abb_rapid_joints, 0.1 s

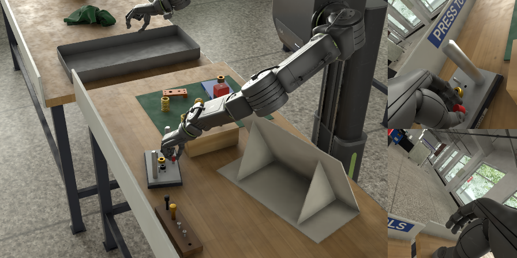R joints 96 87 -112 119 16 -56 89, 523 -448 294, 39 -19 -90, 81 -39 44, 29, tips 12 19 105, 20 60 106, 5 59 106, -8 34 56, -17 33 50. L joints 75 24 -121 88 26 -33 78, 522 35 50, 1 -1 -100, -85 52 -1, 8, tips 13 -27 105, 21 -48 106, 5 -47 106, -8 -34 53, -17 -33 47. Torso joints 897. Base. Camera 873 1370 1093, -25 -79 -56, -95 31 -1
T_ROB_R: MoveAbsJ [95.8,86.8,-111.8,118.8,15.7,-55.8,89.2], vmax, fine, tool0;
T_ROB_R: g_MoveTo 28.7;
T_ROB_R: Set_thumb [12.2,18.6,104.7];
T_ROB_R: Set_index [19.7,60.2,105.8];
T_ROB_R: Set_middle [5.4,59.5,105.6];
T_ROB_R: Set_ring [-8.0,33.9,55.6];
T_ROB_R: Set_little [-17.5,32.9,49.8];
T_ROB_L: MoveAbsJ [75.2,23.8,-120.9,87.8,26.3,-32.7,78.3], vmax, fine, tool0;
T_ROB_L: g_MoveTo 7.8;
T_ROB_L: Set_thumb [12.8,-27.2,104.7];
T_ROB_L: Set_index [20.7,-47.8,105.7];
T_ROB_L: Set_middle [5.4,-47.4,105.6];
T_ROB_L: Set_ring [-8.3,-33.6,52.5];
T_ROB_L: Set_little [-17.5,-32.7,47.5];
Set_torso [897.0];
Set_base [0.0,0.0,0.0];

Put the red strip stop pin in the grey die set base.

T_ROB_R: Set_thumb [12.3,18.8,104.8];
T_ROB_R: Set_middle [5.4,59.5,105.5];
T_ROB_R: Set_ring [-8.0,34.0,54.7];
T_ROB_R: Set_little [-17.3,32.9,49.9];
T_ROB_L: MoveAbsJ [74.6,23.6,-120.8,87.1,26.0,-32.4,78.3], vmax, fine, tool0;
T_ROB_L: g_MoveTo 0.0;
T_ROB_L: Set_thumb [13.5,-32.0,103.6];
T_ROB_L: Set_index [20.0,-44.8,104.8];
T_ROB_L: Set_middle [5.3,-45.2,104.7];
T_ROB_L: Set_ring [-8.4,-33.7,52.4];
T_ROB_L: Set_little [-17.1,-32.7,47.3];
